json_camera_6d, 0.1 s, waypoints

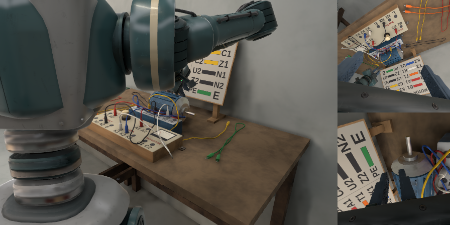R 63 -87 983, 31 42 85, -49 84 -23, 20. L -402 -269 825, 43 68 60, -15 -60 79, 110. Base. Camera 456, 0 -93 -37
{"right": {"position": [0.063, -0.087, 0.983], "rotation": [0.814, 0.345, -0.467, -0.489, 0.841, -0.231], "gripper": 0.020}, "left": {"position": [-0.402, -0.269, 0.825], "rotation": [-0.890, 0.430, 0.153, -0.153, -0.595, 0.789], "gripper": 0.110}, "base": [0.000, 0.000, 0.000]}

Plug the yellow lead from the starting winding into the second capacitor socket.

{"right": {"position": [0.149, -0.084, 0.971], "rotation": [0.947, -0.190, -0.258, 0.064, 0.901, -0.428], "gripper": 0.020}, "left": {"position": [-0.402, -0.268, 0.826], "rotation": [-0.890, 0.430, 0.152, -0.153, -0.595, 0.789], "gripper": 0.110}, "base": [0.000, 0.000, 0.000]}
